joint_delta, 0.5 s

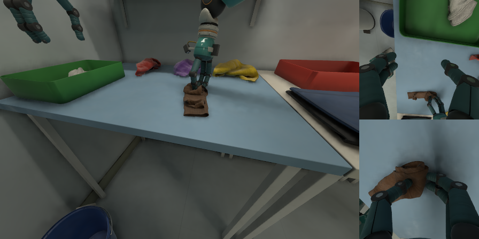R joints 107 63 -99 78 -65 68 -94, 562 -240 21, -11 17 -98, 54 -82 -20, 27, tips 0 -22 145, 12 22 146, -12 22 147. L joints 112 40 -66 56 -92 99 11, 639 126 176, 1 0 -100, 87 -50 0, 90, tips 0 54 145, 12 -53 147, -12 -53 147. Torso joints 410. Base. Head -20 35. Camera 181 -30 175, 77 -28 -58, -34 -94 0

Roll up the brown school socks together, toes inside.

R498500501510501495507485t500508500i500491500m500491500 L501499500497500500499501t500500500i500500500m500500500 B500500500
